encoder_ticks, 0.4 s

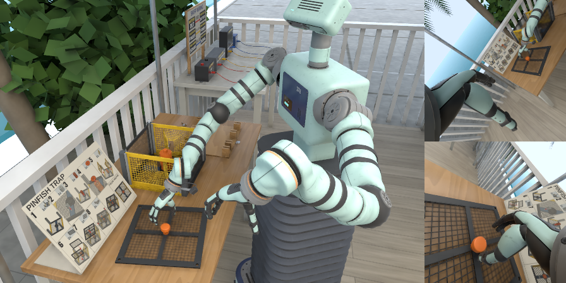R joints 56 11 -69 52 44 -50 60, 553 17 79, -1 0 -100, 94 35 -1, 60, tips 12 3 104, 20 75 106, 6 75 105. L joints 32 71 14 82 137 -128 9, 433 483 468, 0 0 -100, -71 71 0, 81, tips 13 10 103, 18 -89 104, 3 -90 105. Torso joints 356. Base. Camera 590 981 972, -19 -83 -52, -97 23 -2
2685,2168,1266,2640,2547,1480,2726,60,12,3,104,20,75,106,6,75,105,2417,2852,2211,2986,3606,596,2147,81,13,10,103,18,-89,104,3,-90,105,356,0,0,2048

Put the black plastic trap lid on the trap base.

2682,2162,1265,2627,2538,1493,2724,60,13,2,104,20,75,106,6,75,105,2418,2851,2211,2984,3606,596,2147,81,13,10,103,18,-89,104,3,-90,105,356,0,0,2048
